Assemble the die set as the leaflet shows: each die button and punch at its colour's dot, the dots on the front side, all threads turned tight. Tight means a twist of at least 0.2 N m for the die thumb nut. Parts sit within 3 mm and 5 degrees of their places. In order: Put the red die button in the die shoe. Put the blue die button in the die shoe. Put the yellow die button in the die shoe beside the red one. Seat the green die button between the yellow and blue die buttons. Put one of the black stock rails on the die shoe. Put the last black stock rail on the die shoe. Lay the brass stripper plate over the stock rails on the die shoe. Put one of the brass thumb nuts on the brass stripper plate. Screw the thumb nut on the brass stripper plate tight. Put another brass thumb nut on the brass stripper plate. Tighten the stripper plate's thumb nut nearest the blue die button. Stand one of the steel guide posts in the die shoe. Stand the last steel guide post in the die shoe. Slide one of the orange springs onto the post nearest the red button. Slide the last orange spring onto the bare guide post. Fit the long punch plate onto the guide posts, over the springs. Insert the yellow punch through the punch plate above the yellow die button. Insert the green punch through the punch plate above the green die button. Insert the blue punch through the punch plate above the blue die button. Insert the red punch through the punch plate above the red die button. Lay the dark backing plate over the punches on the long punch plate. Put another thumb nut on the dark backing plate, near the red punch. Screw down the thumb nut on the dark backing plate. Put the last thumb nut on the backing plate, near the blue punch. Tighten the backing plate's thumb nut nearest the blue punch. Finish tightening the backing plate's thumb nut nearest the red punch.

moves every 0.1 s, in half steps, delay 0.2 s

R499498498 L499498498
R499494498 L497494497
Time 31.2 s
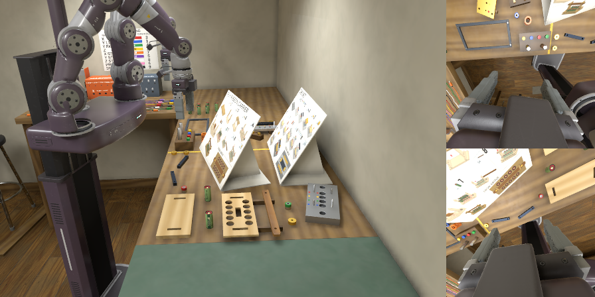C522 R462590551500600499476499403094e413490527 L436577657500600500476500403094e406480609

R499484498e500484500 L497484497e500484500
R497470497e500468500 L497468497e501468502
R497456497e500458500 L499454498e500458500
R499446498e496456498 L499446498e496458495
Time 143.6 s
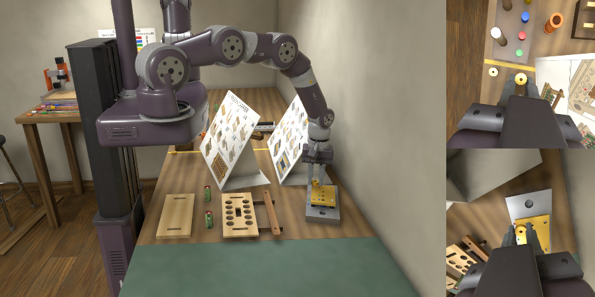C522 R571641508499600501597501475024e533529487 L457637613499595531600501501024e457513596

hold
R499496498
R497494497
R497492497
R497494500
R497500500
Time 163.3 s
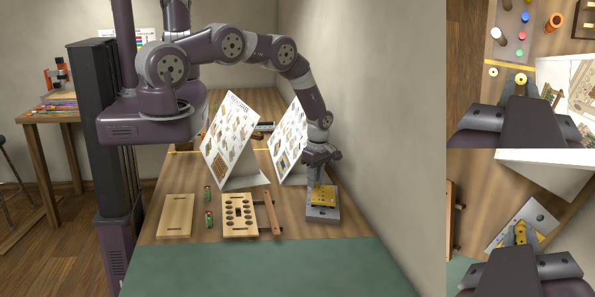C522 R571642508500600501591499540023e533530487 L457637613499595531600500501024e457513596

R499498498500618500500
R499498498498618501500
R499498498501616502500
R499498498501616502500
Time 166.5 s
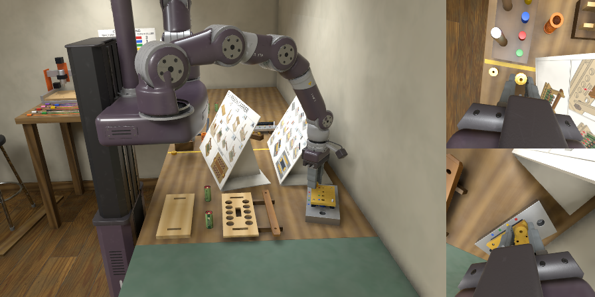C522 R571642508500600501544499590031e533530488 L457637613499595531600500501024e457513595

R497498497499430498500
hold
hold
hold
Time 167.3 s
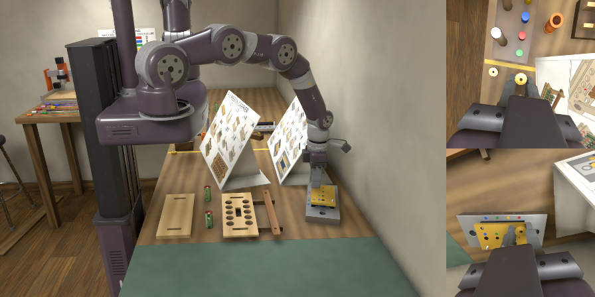C522 R571642508500600501528499596024e533530487 L457637613499595531600500501024e457513595

R499498498501618502496
R499498498501616502500
R497498497500618503500
R497498497500618503500
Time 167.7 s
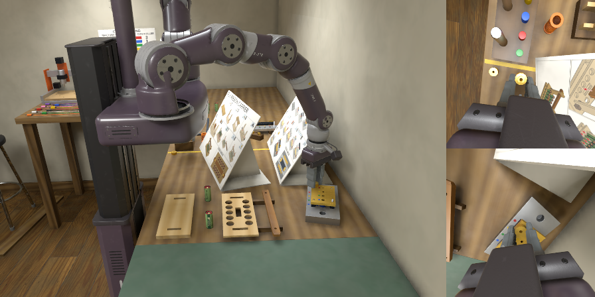C522 R571642508500600501586499550024e533530487 L457637613499595531600500501024e457513595

R497500497501618502500
R497500497501618502500
R497500497500616503500
R497498497500616503500
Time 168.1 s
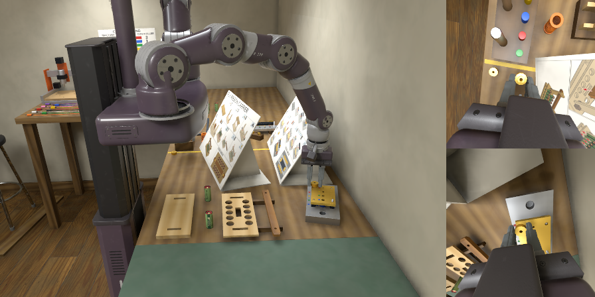C522 R571642508501600501594500466024e533530487 L457637613499595531600500501024e457513595

R497498497501618502500
R499498498501616502500
R499498498501618502500
R499498498500616500500
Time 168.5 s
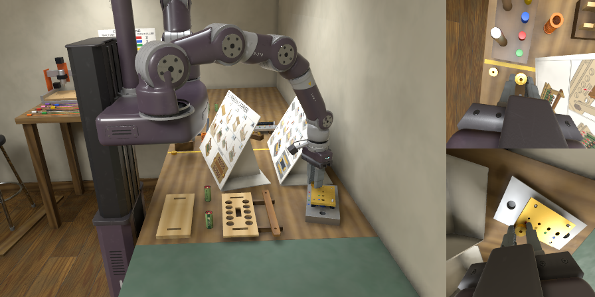C522 R571642508500600501534501406024e533530487 L457637613499595531600501501024e457513595

R499498498500616500500
R499498498501610502510
R497498497501570502507
hold
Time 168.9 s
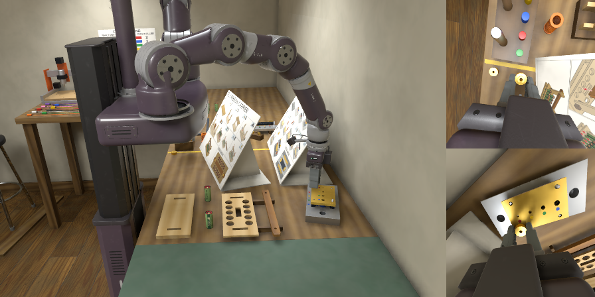C522 R571642508500600500443500418028e533530487 L457637613499595531600500501024e457513595

hold
R499498498500492500500
R499500498502452499500
R499500498500408497500
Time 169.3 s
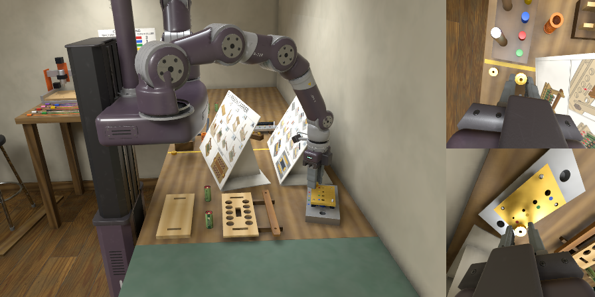C522 R571642508500600501435500424031e533530487 L457637613499595531600500501024e457513595

R499498498499386498500
R499498498499382498500
R499498498500382500500
R499498498500382500500
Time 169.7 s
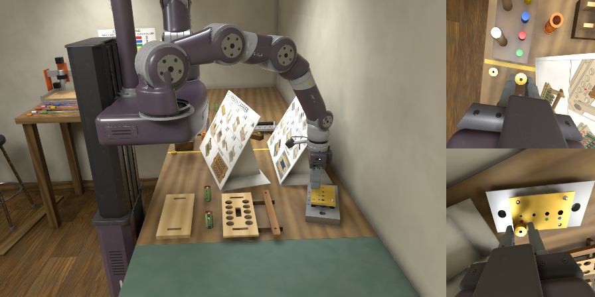C522 R571642508500600500506500400031e533530487 L457637613499595531600500501024e457513595

R499498498502382499500
R497498497500382497500
R497498497500384497500
R497498500499382498500
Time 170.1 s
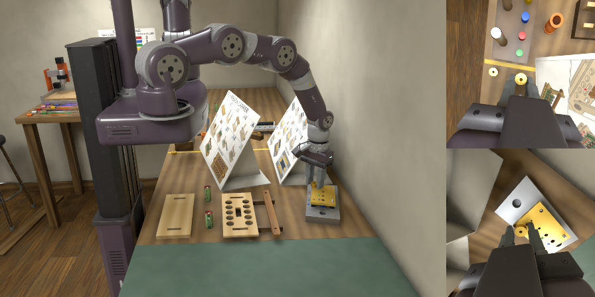C522 R571642508500600501580500441031e533530487 L457637613499595531600500501024e457513595

R499498498499382498500
R499498498499384498500
R499498498502384499500
R497498497502384499500
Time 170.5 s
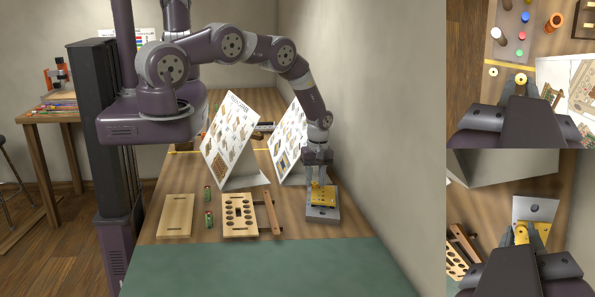C522 R571642508500600500597500524031e532530487 L457637613499595531600500501024e457513595

R497498497499384498500
R497498497499382498500
R499498498502382499500
R499500498502392499500
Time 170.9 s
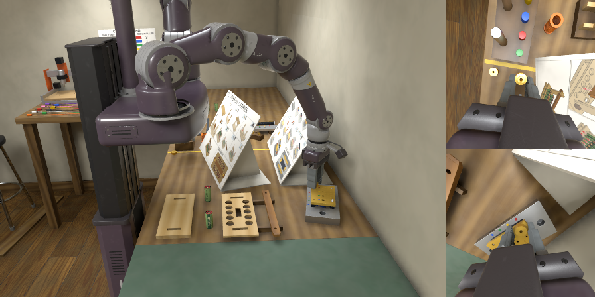C522 R571642508500600500544500590031e532530487 L457637613499595531600500501024e457513595

R499500498499432498500
R497498497499474498500
hold
R499498498
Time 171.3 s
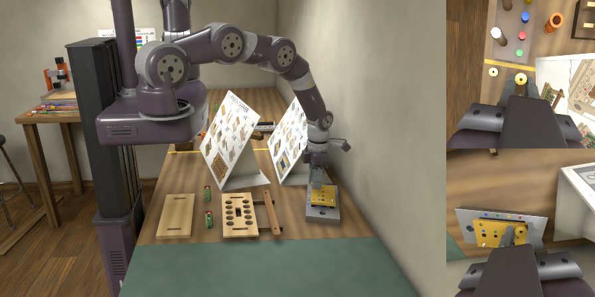C522 R571642508500600500493500600031e532531487 L457637613499595531600500501024e457513595

R499498498501508502489
R499498498501548502500
R499498498500592500500
R499498498500614500500
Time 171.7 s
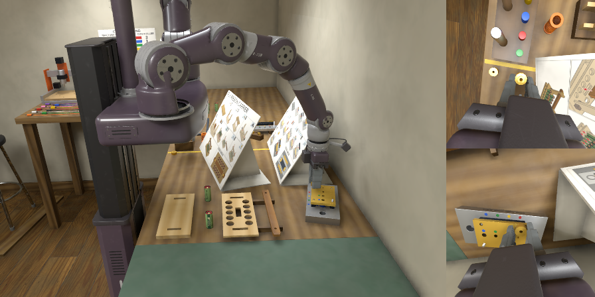C522 R571642508500600501508499600024e532531487 L457637613499595531600500501024e457513595

R499498498500618500500
R499498498501618502500
R499498498501618502500
R497498497501618502500
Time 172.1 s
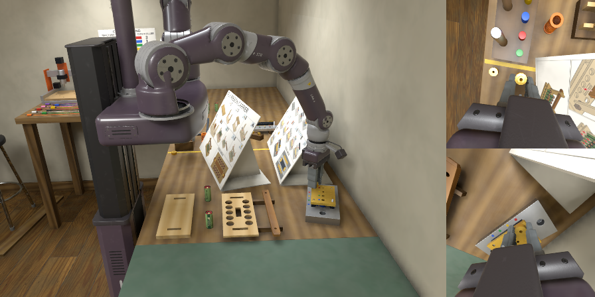C522 R571642508500600501581499559024e532531487 L457637613499595531600500501024e457513595

R497498497500618503500
R497498497500618503500
R499498498501618502500
R499498498500618500500
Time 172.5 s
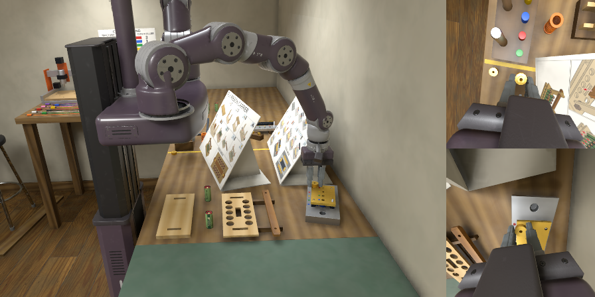C522 R571642508500600501597500476024e532531487 L457637613499595531600500501024e457513595

R499498498501616502500
R499498498501616502500
R499498498501618502500
R499498498501618502500
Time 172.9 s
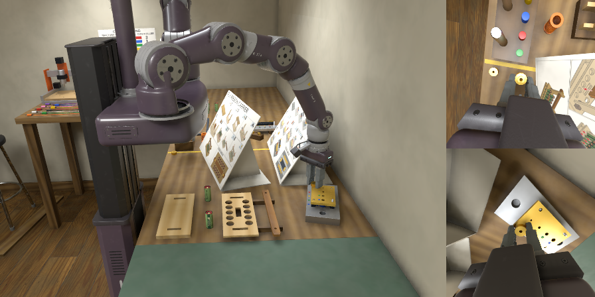C522 R571642508500600501545500411024e532531487 L457637613499595531600500501024e457513595

R499498498501618502500
R499498498501618502500
R499498498501610502510
R499498498500570500507
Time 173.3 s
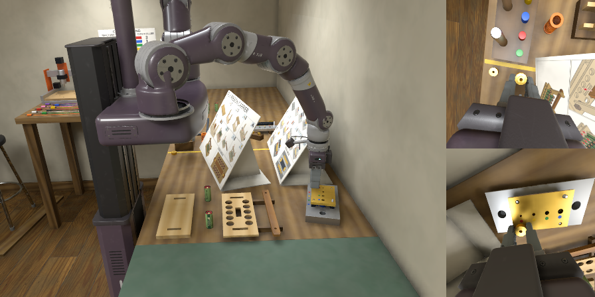C522 R571642508500600500460500408024e532531487 L457637613499595531600500501024e457513595

hold
hold
R497500497500492500500
R497500497502452499500
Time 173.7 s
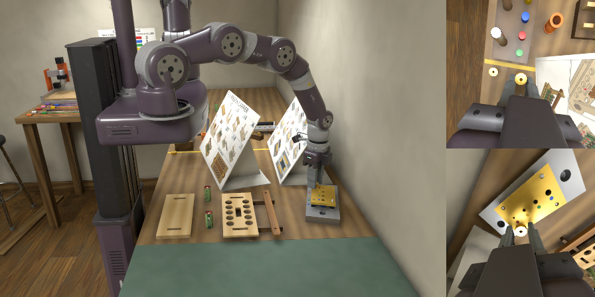C522 R571642508500600500434500425031e532531487 L457637613499595531600500501024e457513595

R499498498502408499500
R499498498500388500500
R499498498499384498500
R497498497500384497500
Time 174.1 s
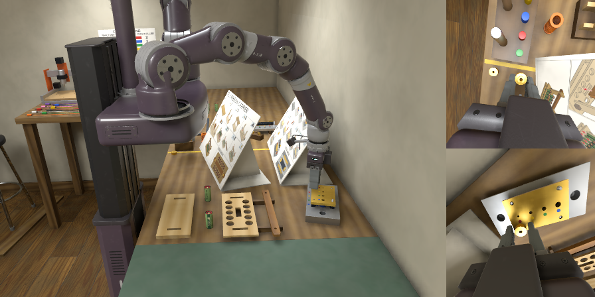C522 R571642508500600501484501401031e532531487 L457637613499595531600500501024e457513595

R497498497500384500500e507492505 Le499500498
R499498498500384500500
R499498498499382498500
R499498498500384497500
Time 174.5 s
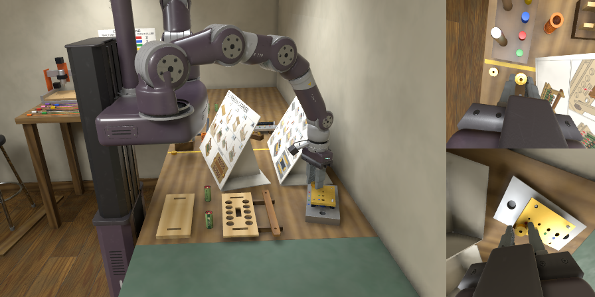C522 R571642508500600501564501424031e533530488 L457637613499595531600500501024e457513595

R499498498500384497500
R497498497499384498500
R497498497500384500500
R499498498500384500500
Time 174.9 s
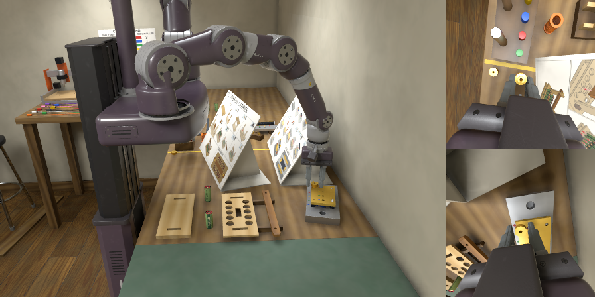C522 R571642508500600500600500500031e533530488 L457637613499595531600500501024e457513595

R499498498500386497500
R499498498500386497500
R499498498502392499500
R497500497500432500500
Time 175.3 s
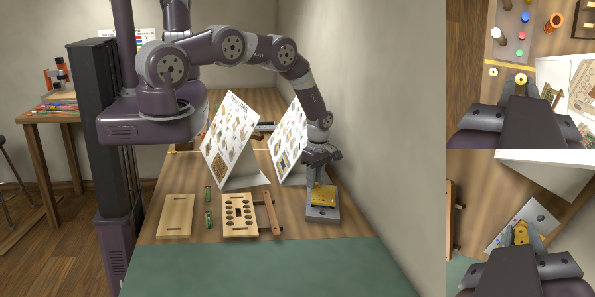C522 R571642508500600501565499576031e533530488 L457637613499595531600501501024e457513595

R497500497500474500500
hold
hold
R499498498500550500489
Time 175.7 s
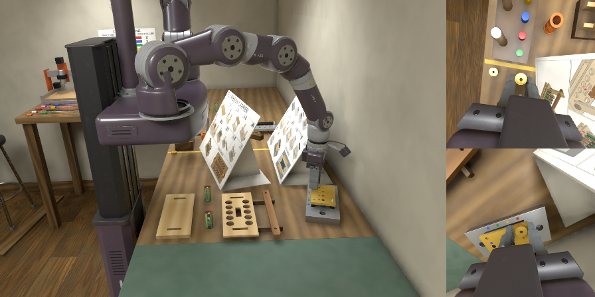C522 R571642508500600501539500592031e533530487 L457637613499595531600500501024e457513595

R499498498500598500500
R499498498500616500500
R499498498500616500500
R499498498501616502500
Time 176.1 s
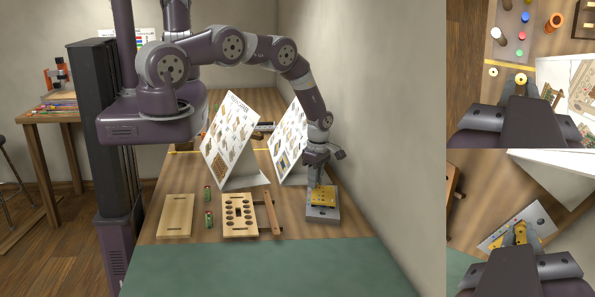C522 R571642508500600501582500557024e533530488 L457637613499595531600500501024e457513595

R499498498501616502500
R499498498501618502500
R499498498500616503500
R499498498500616503500
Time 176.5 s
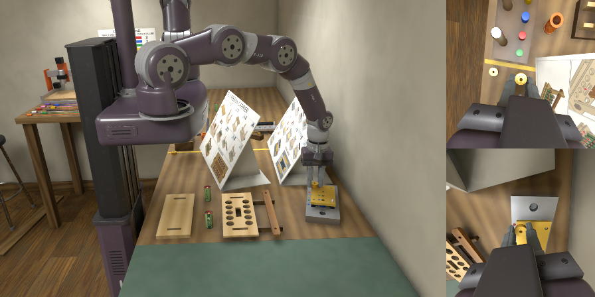C522 R571642508500600501599500485024e533530487 L457637613499595531600500501024e457513595

R499498498500614500500
R499498498500616500500
R497498497501618502500
R499498498500494500500
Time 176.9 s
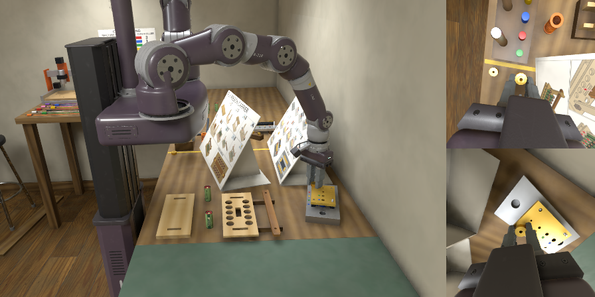C522 R571642508501600500554500416023e533530488 L457637613499595531600500501024e457513595

hold
hold
hold
hold
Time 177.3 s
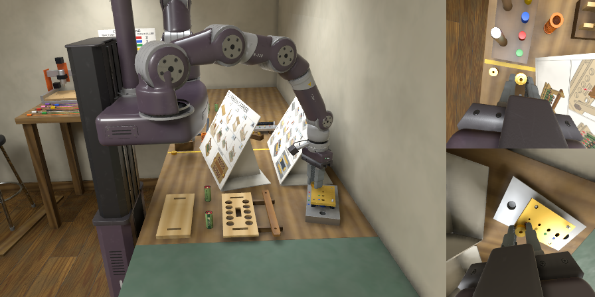C522 R571642508500600500546500411023e533531488 L457637613499595531600500501024e457513595

R497498497500502500490
hold
hold
R497498497500514500500
R497498497500532500500
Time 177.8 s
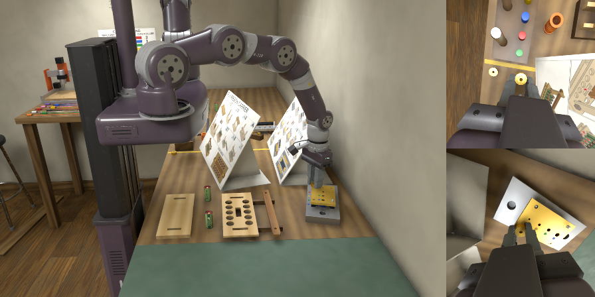C522 R571642508500600500546500411022e533531488 L457637613499595531600501501024e457513595

R497498497500544500500
R497498497500546500500
R497498497500538500500
R499498498502526499500
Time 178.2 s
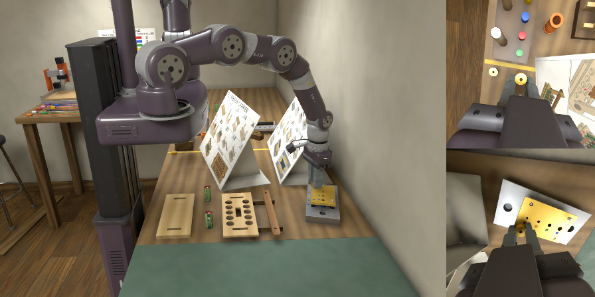C522 R571642508500600500520500402023e533531488 L457637613499595531600500501024e457513595

R499498498502520499500
R499498498500518500500
R499498498500516500500
R499498498500516500500
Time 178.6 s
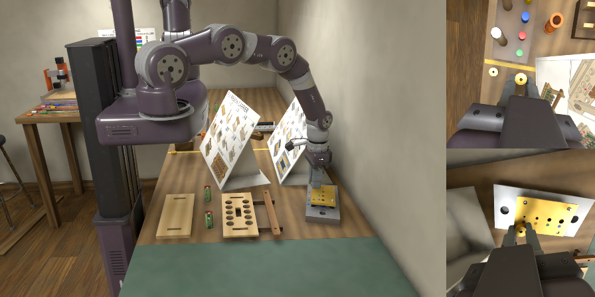C522 R571642508501600500505500400023e533530488 L457637613499595531600500501024e457513595

R499498498501518502500
R499498498501518502500
R499498498502516499500
R499498498502516499500
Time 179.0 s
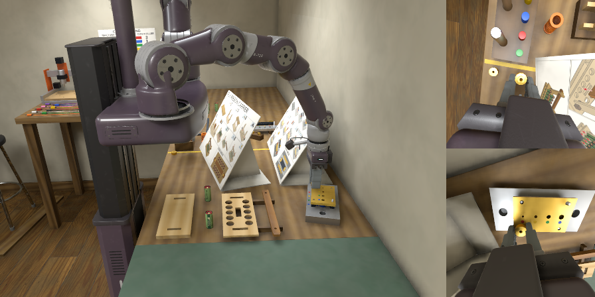C522 R571642508500600500493500400024e533531488 L457637613499595531600500501024e457513595

R497498497500518500500
R499498498500518500500
R499498498500526500500
R499498498500536500500
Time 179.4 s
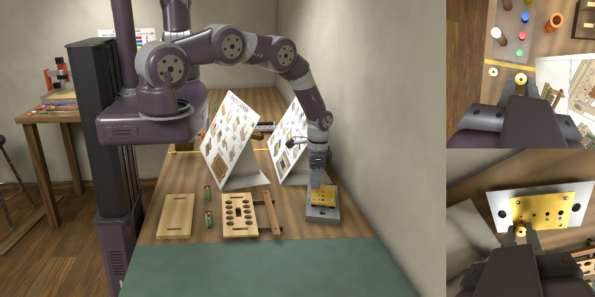C522 R571642508500600500481500402024e533531488 L457637613499595531600500501024e457513595

R499498498500544500500
R497500500500546500500
R497500500502546499500
R499498498502546499500
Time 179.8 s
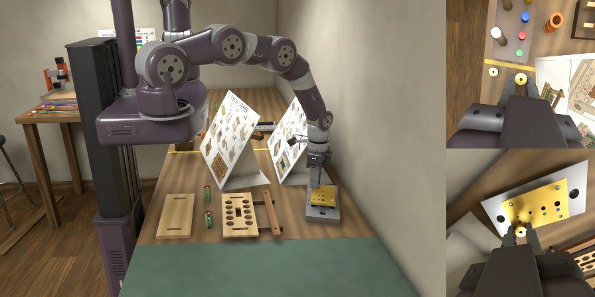C522 R571642508500600500453500412024e533531488 L457637613499595531600500501024e457513595

R499498498500532500500
hold
hold
R499498498502502499510
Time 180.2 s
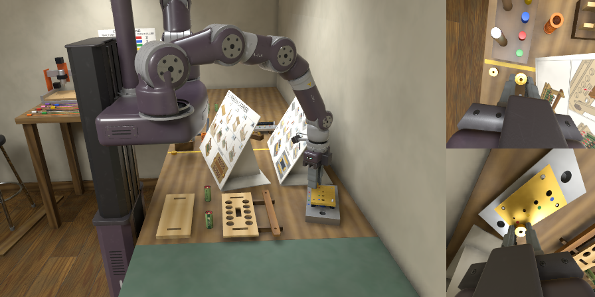C522 R571642508500600499435500424023e532531488 L457637613499595531600500501024e457513595

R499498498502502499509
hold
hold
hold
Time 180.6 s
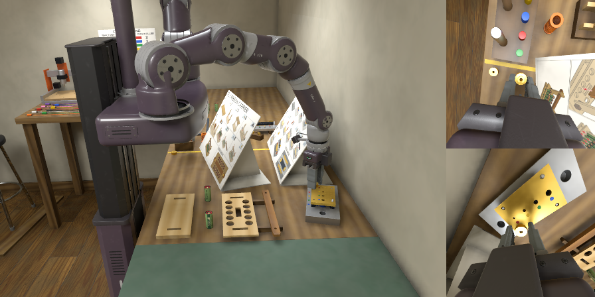C522 R571642508501600500434501425032e532530488 L457637613499595531600500501024e457513595

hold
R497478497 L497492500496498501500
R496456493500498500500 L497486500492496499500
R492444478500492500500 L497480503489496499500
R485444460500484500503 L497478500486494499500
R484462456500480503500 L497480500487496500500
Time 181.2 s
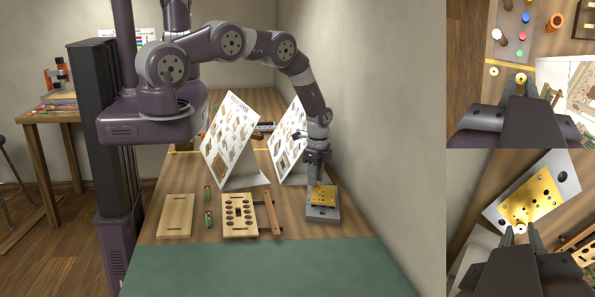C522 R571637507501600500435501424032e532522487 L457635613499596527600500503013e457510595

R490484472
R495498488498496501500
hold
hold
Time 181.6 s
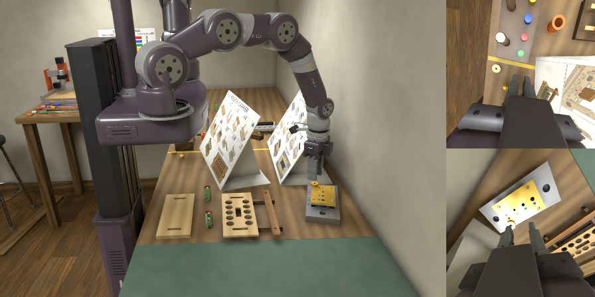C522 R569631501500600500443500418035e532516483 L456632613498598521600501505013e458507596

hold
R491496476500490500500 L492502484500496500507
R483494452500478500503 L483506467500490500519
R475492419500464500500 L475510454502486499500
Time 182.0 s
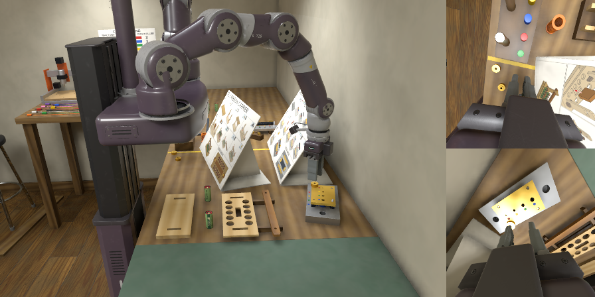C522 R569631501500600500443500418035e532516484 L456632614498598521600501505013e458507596

R466490396500454500500 L471512446502484499508
R462488381500446500500 L470514442500482500500
R461488377500442500504e501480457 L471516443500482500500e467522501
R458488374497442500500 L474524449500484500500e463532502
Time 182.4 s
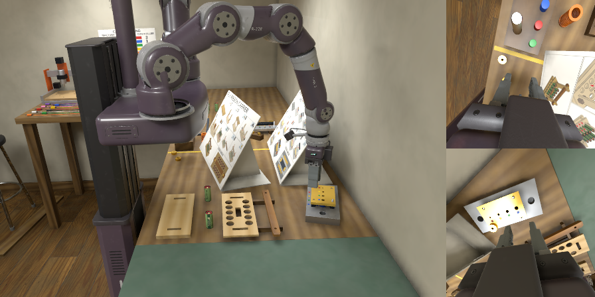C522 R563629482501600501469501405038e534508471 L451635604497598521599500516040e452510593

R458488374498442501500 L475532461500486500500e467538501
R459490371498442501500 L484536477500490500500e476542512
R460490372498442501503e495490444 L492534494e488540517
R461488374497442500500 L496526501e497528513
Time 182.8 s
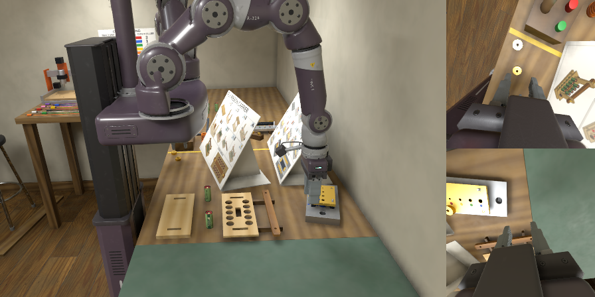C522 R555627456501600501513501401042e533502452 L446641594495598520596499527040e444518595

R460488372498440501500 L497516503
R461488371498440501500 L498508501
R460490372498442501500 L500504500
R460490372497442500500
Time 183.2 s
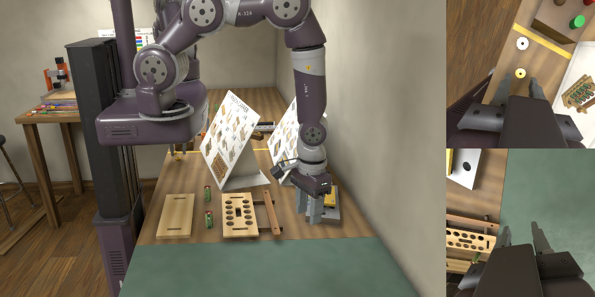C522 R548625433501600501548500412045e530500436 L445646595495598520596500528040e444522596

R460488372497442500500 L499500498
R461488374497442500500
R462490378498444501500
R467490390498450501500
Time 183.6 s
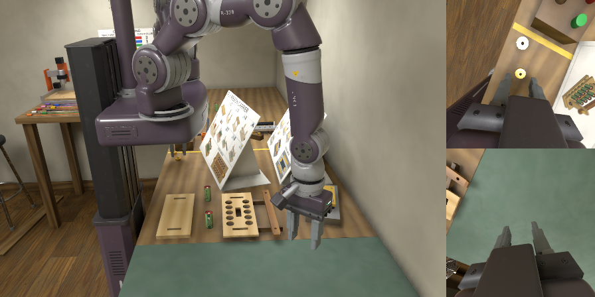C522 R538622403501600501584500446045e519498412 L445647594495598520596500528040e444523596

R472490406497458500500
R478494433497468500500
R486496455497478503500
R494496477
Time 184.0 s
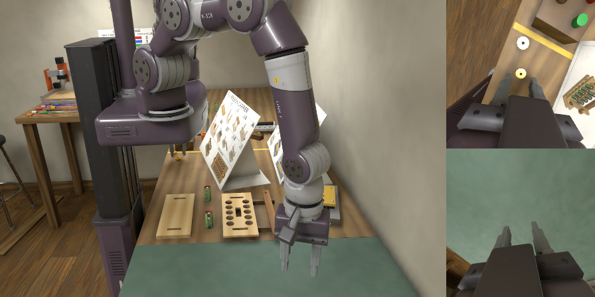C522 R531620381501600501597499478045e511499400 L445647594495598520596500528040e444523596

R498498491498496501500
hold
hold
hold
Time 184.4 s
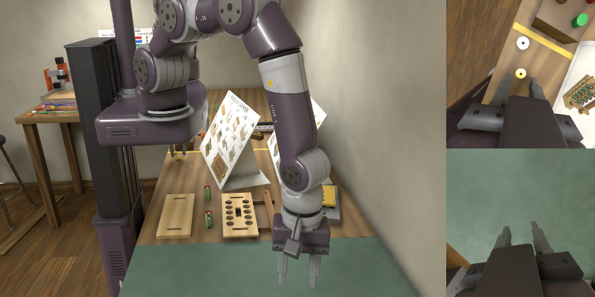C522 R530620377500600501599500485045e510500399 L445647594495598520596500528040e444523596

hold
R501498502
R503498503 L500500503
hold
hold
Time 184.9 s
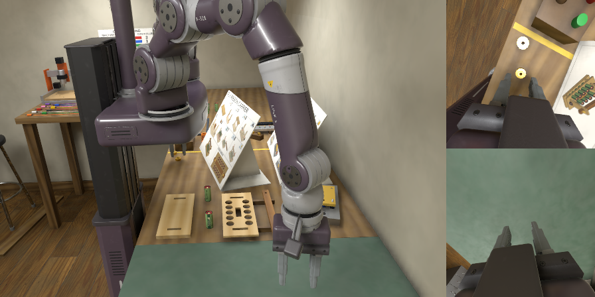C522 R530620377500600500599500485045e511500399 L445647594495598520596500528040e444523596

hold
hold
hold
L500500500
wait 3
L498504501
L498508501
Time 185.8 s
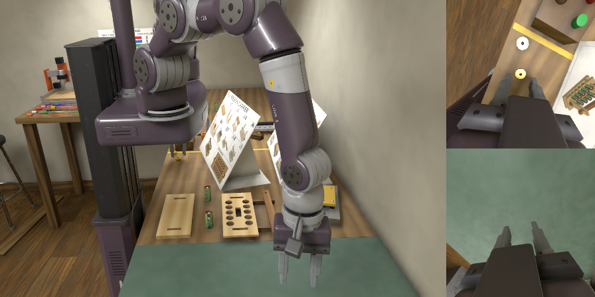C522 R530620377500600500599500485045e511500399 L445647595495598520596500528040e444523596

L498510501
L497510503
L497510503
L498510504
